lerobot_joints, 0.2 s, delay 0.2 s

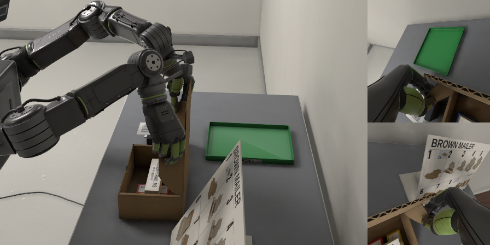R joints 115 28 -94 75 -98 105 -85, 563 -191 1042, -10 16 -98, 60 -78 -18, 0, tips 16 42 124, 24 57 126, 6 54 124, -10 41 57, -22 41 51. L joints 122 9 -109 65 98 -97 101, 563 73 1038, -11 -16 -98, -61 -77 19, 0, tips 15 -38 124, 24 -52 126, 6 -50 125, -10 -43 56, -22 -42 51. Torso joints 306. Base. Camera 680 -1327 1723, -6 89 -46, 100 8 1
{"right_j1.pos": 114.8, "right_j2.pos": 27.9, "right_j3.pos": -94.4, "right_j4.pos": 75.3, "right_j5.pos": -97.6, "right_j6.pos": 105.3, "right_j7.pos": -84.9, "right_grip.pos": 0, "right_thumb_x.pos": 16.3, "right_thumb_y.pos": 42.4, "right_thumb_z.pos": 124.2, "right_index_x.pos": 24.4, "right_index_y.pos": 57.0, "right_index_z.pos": 126.0, "right_middle_x.pos": 6.1, "right_middle_y.pos": 54.2, "right_middle_z.pos": 124.3, "right_ring_x.pos": -9.7, "right_ring_y.pos": 41.4, "right_ring_z.pos": 56.7, "right_little_x.pos": -21.7, "right_little_y.pos": 41.1, "right_little_z.pos": 51.3, "left_j1.pos": 122.2, "left_j2.pos": 9.4, "left_j3.pos": -109.0, "left_j4.pos": 65.2, "left_j5.pos": 98.4, "left_j6.pos": -97.0, "left_j7.pos": 101.2, "left_grip.pos": 0, "left_thumb_x.pos": 15.3, "left_thumb_y.pos": -37.6, "left_thumb_z.pos": 124.0, "left_index_x.pos": 23.8, "left_index_y.pos": -52.1, "left_index_z.pos": 126.0, "left_middle_x.pos": 5.8, "left_middle_y.pos": -49.9, "left_middle_z.pos": 124.8, "left_ring_x.pos": -10.1, "left_ring_y.pos": -42.6, "left_ring_z.pos": 55.8, "left_little_x.pos": -21.9, "left_little_y.pos": -41.7, "left_little_z.pos": 50.6, "t1.pos": 305.7, "forward.pos": 0.0, "left.pos": 0.0, "turn_left.pos": 0.0}

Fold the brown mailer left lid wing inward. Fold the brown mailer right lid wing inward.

{"right_j1.pos": 120.7, "right_j2.pos": 21.2, "right_j3.pos": -107.0, "right_j4.pos": 69.0, "right_j5.pos": -83.9, "right_j6.pos": 104.9, "right_j7.pos": -67.1, "right_grip.pos": 0, "right_thumb_x.pos": 17.5, "right_thumb_y.pos": 57.5, "right_thumb_z.pos": 118.1, "right_index_x.pos": 21.9, "right_index_y.pos": 45.3, "right_index_z.pos": 121.6, "right_middle_x.pos": 5.9, "right_middle_y.pos": 48.0, "right_middle_z.pos": 121.6, "right_ring_x.pos": -10.6, "right_ring_y.pos": 42.1, "right_ring_z.pos": 56.0, "right_little_x.pos": -21.6, "right_little_y.pos": 41.8, "right_little_z.pos": 50.6, "left_j1.pos": 120.6, "left_j2.pos": 3.3, "left_j3.pos": -109.5, "left_j4.pos": 56.2, "left_j5.pos": 103.7, "left_j6.pos": -103.6, "left_j7.pos": 116.8, "left_grip.pos": 0, "left_thumb_x.pos": 18.9, "left_thumb_y.pos": -54.5, "left_thumb_z.pos": 117.8, "left_index_x.pos": 21.1, "left_index_y.pos": -42.0, "left_index_z.pos": 122.3, "left_middle_x.pos": 5.8, "left_middle_y.pos": -43.9, "left_middle_z.pos": 121.8, "left_ring_x.pos": -10.3, "left_ring_y.pos": -42.9, "left_ring_z.pos": 55.4, "left_little_x.pos": -21.5, "left_little_y.pos": -41.7, "left_little_z.pos": 50.6, "t1.pos": 306.7, "forward.pos": 0.1, "left.pos": 0.0, "turn_left.pos": 0.0}
